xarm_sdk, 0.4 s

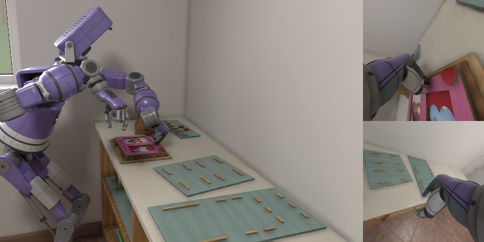R 401 -360 252, 0 0 -100, 94 -34 0, 27, tips 15 18 125, 15 76 126, 6 43 74, -10 40 66. L 515 52 48, -30 39 -87, -68 -72 -9, 8, tips 15 -27 125, 16 -57 127, 6 -44 71, -10 -41 63. Base. Camera 670 -1621 661, -2 96 -29, 100 4 4
right.set_servo_cartesian([400.7, -360.0, 251.9, -180.0, 0.1, 70.3])
right.set_gripper_position(242)
right.move_thumb(14.8, 17.5, 124.8)
right.move_index(15.4, 76.3, 125.7)
right.move_middle(6.4, 43.3, 74.4)
right.move_ring(-9.8, 40.2, 65.8)
left.set_servo_cartesian([515.3, 51.9, 47.5, -174.3, 29.1, -40.5])
left.set_gripper_position(75)
left.move_thumb(15.0, -27.1, 124.5)
left.move_index(15.9, -57.5, 126.5)
left.move_middle(6.1, -43.7, 70.8)
left.move_ring(-10.1, -40.7, 62.8)
base.move(0.0, 0.0, 0.0)

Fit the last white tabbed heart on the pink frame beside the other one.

right.set_servo_cartesian([400.6, -359.7, 252.1, -180.0, 0.1, 70.3])
right.move_thumb(14.7, 17.7, 124.8)
right.move_index(15.4, 76.2, 125.7)
right.move_middle(5.7, 43.3, 74.0)
left.set_servo_cartesian([514.2, 53.7, 48.1, -175.6, 25.8, -41.1])
left.set_gripper_position(0)
left.move_thumb(15.7, -31.8, 123.6)
left.move_index(16.7, -51.6, 124.9)
left.move_middle(6.1, -43.7, 71.3)
left.move_ring(-10.1, -40.7, 63.2)
